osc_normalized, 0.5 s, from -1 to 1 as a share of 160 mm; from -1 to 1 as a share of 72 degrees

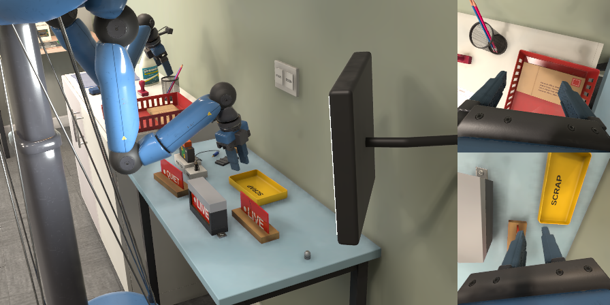R 371 -320 154, 21 0 -98, 96 19 20, 30. L 586 509 260, 39 17 -90, -9 -97 -22, 94. Base. Camera -508 -1575 824, 51 77 -38, 82 -57 -5

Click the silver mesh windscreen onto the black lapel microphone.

[-0.072, -0.737, -0.054, -0.146, -0.012, 0.083, 0.36, 0.000, 0.000, 0.000, 0.000, 0.000, 0.000, -1.00, 0.000, 0.000, 0.000]
